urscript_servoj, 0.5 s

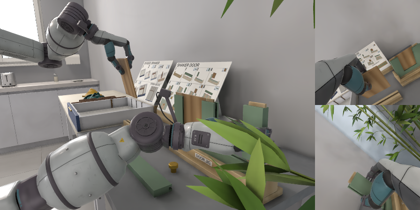R joints 22 -1 10 105 -48 -39 127, 769 -408 165, 99 -1 -13, -1 -100 1, 50, tips 21 21 153, 30 91 155, 6 92 155. L joints 84 44 -68 132 33 -95 75, 626 79 314, 25 0 -97, -97 -1 -25, 1, tips 21 -47 153, 30 -67 155, 5 -68 154. Torso joints 539. Base. Camera 347 -731 342, 45 87 -21, 88 -47 -4
servoj([0.3849, -0.0144, 0.1798, 1.8260, -0.8429, -0.6735, 2.2146]) # right
rq_move(148) # right
set_thumb([0.021, 0.021, 0.153]) # right
set_index([0.030, 0.091, 0.155]) # right
set_middle([0.006, 0.092, 0.155]) # right
servoj([1.4609, 0.7709, -1.1939, 2.2970, 0.5686, -1.6558, 1.3071]) # left
rq_move(254) # left
set_thumb([0.021, -0.047, 0.153]) # left
set_index([0.030, -0.067, 0.155]) # left
set_middle([0.005, -0.068, 0.154]) # left
set_torso([0.539])
set_base([0.000, 0.000, 0.0000])

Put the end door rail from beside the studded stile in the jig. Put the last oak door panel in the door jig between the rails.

servoj([0.3689, 0.0452, 0.1311, 1.8083, -0.8685, -0.7044, 2.3002]) # right
rq_move(180) # right
set_thumb([0.021, 0.037, 0.150]) # right
set_index([0.029, 0.082, 0.153]) # right
set_middle([0.006, 0.085, 0.154]) # right
servoj([1.4621, 0.7710, -1.1930, 2.2977, 0.5691, -1.6565, 1.3068]) # left
rq_move(255) # left
set_thumb([0.023, -0.062, 0.148]) # left
set_index([0.030, -0.056, 0.151]) # left
set_middle([0.006, -0.064, 0.153]) # left
set_base([0.000, 0.000, -0.0003])
